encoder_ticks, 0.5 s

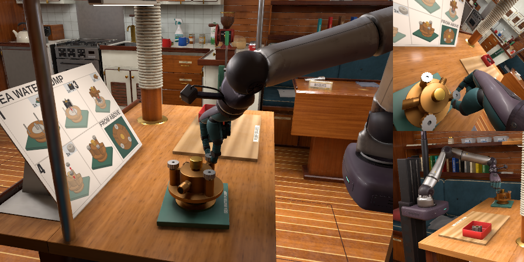R joints -76 39 -48 77 -9 73 92, 494 297 113, 0 1 -100, 60 -80 -1, 9, tips 15 30 124, 15 64 125, 7 45 62, -10 42 56, -22 42 51. Torso joints 580. Base. Camera 342 964 432, 25 -90 -36, -96 -27 1
1179,2494,1501,2928,1947,2879,3093,9,15,30,124,15,64,125,7,45,62,-10,42,56,-22,42,51,580,0,0,2048

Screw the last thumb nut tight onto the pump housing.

1193,2522,1495,2885,1970,2946,3143,16,16,25,124,15,69,125,7,45,62,-11,42,57,-21,41,51,580,0,0,2048
